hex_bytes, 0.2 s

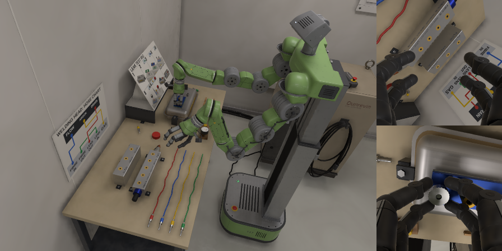R 4 1008 1369, 0 100 0, 4 0 100, 14, tips 18 -15 147, 18 15 147, -18 15 147, -18 -15 147. L -11 885 882, -64 76 -10, -64 -60 -49, 64, tips 18 40 147, 18 -40 147, -18 -39 146, -18 39 146. Base. Camera 1136, 5 66 75, 100 -7 0

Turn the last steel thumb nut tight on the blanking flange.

7FA7F77F97FC7FC8BCF447FF83E7F78007B37FE8007B680380084B8028008008008008008007D7800800800800800800800800800800800800800800800
